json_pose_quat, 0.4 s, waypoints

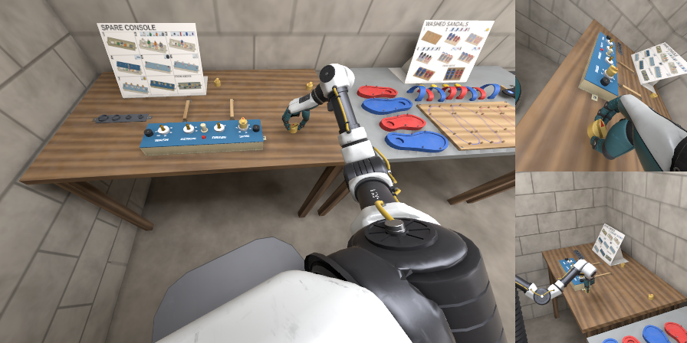R 521 -415 73, 0 0 -100, 57 82 -1, 25, tips 15 27 124, 24 67 125, 6 67 125, -10 40 59, -21 40 53. Base. Head -25 52. Camera 98 -37 554, 49 -26 -83, -42 -91 3
{"arm": {"position": [0.521, -0.415, 0.073], "rotation": [0.001, -0.298, -0.955, 0.002], "gripper": 0.025, "thumb": [0.015, 0.027, 0.124], "index": [0.024, 0.067, 0.125], "middle": [0.006, 0.067, 0.125], "ring": [-0.010, 0.040, 0.059], "little": [-0.021, 0.040, 0.053]}, "base": [0.000, 0.000, 0.000], "head": [-0.438, 0.909]}

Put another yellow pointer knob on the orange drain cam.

{"arm": {"position": [0.521, -0.415, 0.148], "rotation": [0.002, -0.297, -0.955, 0.002], "gripper": 0.010, "thumb": [0.018, 0.053, 0.115], "index": [0.022, 0.053, 0.121], "middle": [0.006, 0.053, 0.120], "ring": [-0.010, 0.042, 0.056], "little": [-0.021, 0.040, 0.052]}, "head": [-0.435, 0.908]}
